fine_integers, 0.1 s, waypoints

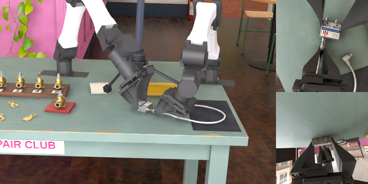R 397 41 816, 28 63 -73, -92 40 0, 54. L 439 105 817, -16 -43 -89, -92 39 -2, 12. Camera 1857 145 1390, -94 -7 -34, -9 100 3
39659,4061,81557,-13398,20546,5340,5420,43933,10453,81710,15002,-22846,3870,1247

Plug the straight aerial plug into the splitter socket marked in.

39579,3998,81509,-13447,20661,5330,4462,43905,10396,81682,14997,-22817,3925,264
